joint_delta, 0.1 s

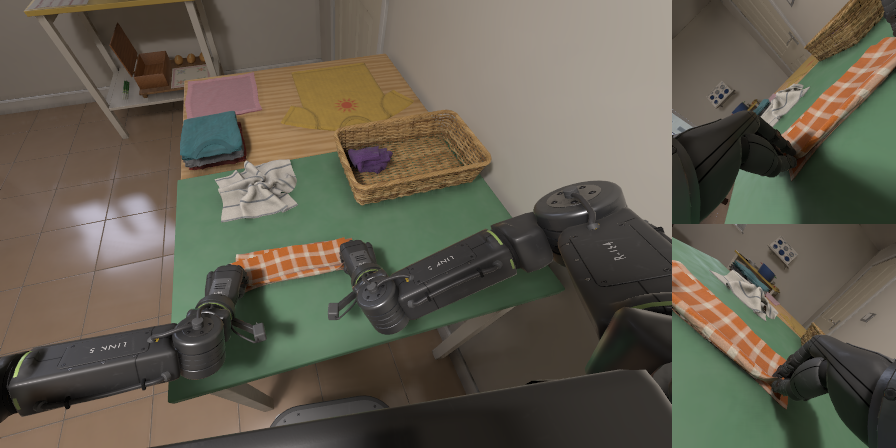R joints 64 35 -120 119 -13 -80 112, 432 -76 818, 36 5 -93, 93 11 36, 0, tips 13 34 105, 18 44 106, 3 42 106, -11 38 102, -24 40 92. L joints 39 53 -94 126 -23 -71 97, 411 149 819, 35 -2 -94, -93 7 -35, 0, tips 13 -34 105, 19 -44 106, 3 -41 105, -11 -38 103, -23 -40 92. Torso joints 753. Base. Head -8 55. Camera 125 -10 1413, 57 -8 -82, -14 -99 0

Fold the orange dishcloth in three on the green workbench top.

R500501500500500501500500t500502498i499499499m501504499r500506500l499507500 L500501500500501500500500t499498498i499501499m501496499r499492500l499493500 B500500500
